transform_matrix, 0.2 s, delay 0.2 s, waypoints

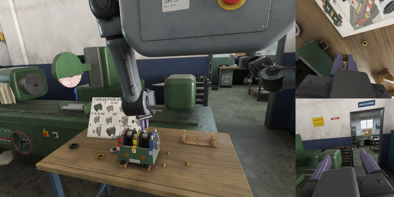R 535 -205 1333, 97 16 19, 14 -99 10, 80. L 437 330 908, 0 0 -100, 76 -65 0, 16. Base. Camera -417 -13 1370, 90 33 -28, 33 -94 -5
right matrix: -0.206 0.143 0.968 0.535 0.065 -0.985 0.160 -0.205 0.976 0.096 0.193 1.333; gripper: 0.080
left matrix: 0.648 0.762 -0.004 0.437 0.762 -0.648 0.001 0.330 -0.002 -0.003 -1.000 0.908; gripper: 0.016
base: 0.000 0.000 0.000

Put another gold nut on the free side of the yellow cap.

right matrix: -0.202 0.143 0.969 0.535 0.074 -0.984 0.161 -0.207 0.977 0.104 0.188 1.333
left matrix: 0.652 0.758 -0.003 0.437 0.758 -0.652 0.002 0.328 -0.001 -0.004 -1.000 0.908; gripper: 0.000
base: -0.019 0.055 0.048
